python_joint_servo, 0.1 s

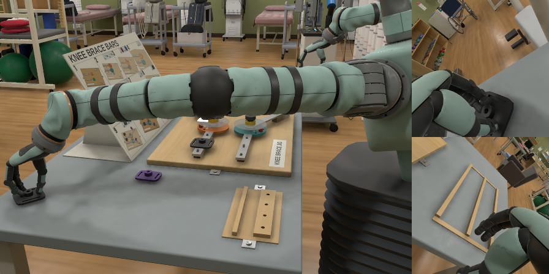R joints 84 121 -63 136 104 -56 52, 450 -338 118, 0 0 -100, 98 17 0, 50, tips 13 8 104, 20 70 105, 5 70 105. L joints 88 81 -88 47 100 -52 54, 642 654 22, 3 2 -100, -71 -70 -3, 20, tips 13 -23 105, 21 -55 106, 5 -55 106. Torso joints 118. Base. Camera -96 1025 432, 56 -74 -37, -80 -60 -1
right.servo_j([1.471, 2.117, -1.101, 2.370, 1.807, -0.970, 0.902])
right.gripper.move(0.050)
right.move_thumb(0.013, 0.008, 0.104)
right.move_index(0.020, 0.070, 0.105)
right.move_middle(0.005, 0.070, 0.105)
left.servo_j([1.538, 1.419, -1.536, 0.815, 1.752, -0.910, 0.934])
left.gripper.move(0.020)
left.move_thumb(0.013, -0.023, 0.105)
left.move_index(0.021, -0.055, 0.106)
left.move_middle(0.005, -0.055, 0.106)
torso.move(0.118)
base.move(0.000, 0.000, 0.000)

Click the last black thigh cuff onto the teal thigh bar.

right.servo_j([1.472, 2.116, -1.099, 2.370, 1.808, -0.973, 0.903])
left.servo_j([1.535, 1.417, -1.537, 0.813, 1.748, -0.904, 0.934])
left.gripper.move(0.003)
left.move_thumb(0.013, -0.031, 0.104)
left.move_index(0.020, -0.055, 0.105)
left.move_middle(0.005, -0.055, 0.105)
